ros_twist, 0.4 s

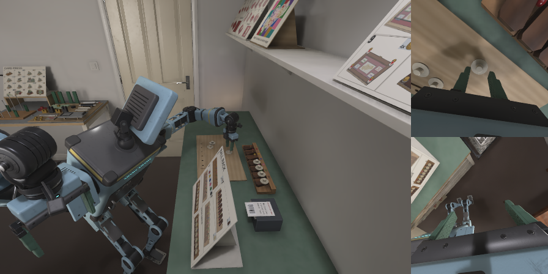R 376 -381 385, 0 0 -100, 0 -100 0, 110. L 401 580 55, -2 1 -100, 81 -59 -2, 40. Base. Camera 794 -488 793, -41 76 -51, 88 47 0

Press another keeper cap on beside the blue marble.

right_twist: {linear: {x: 0.000, y: 0.000, z: 0.000}, angular: {x: 0.00, y: 0.00, z: 0.00}}
right_gripper: {position: 0.110}
left_twist: {linear: {x: -0.001, y: 0.000, z: -0.012}, angular: {x: 0.02, y: -0.02, z: -0.01}}
left_gripper: {position: 0.040}
cmd_vel: {linear: {x: 0.000, y: 0.000}, angular: {z: 0.000}}
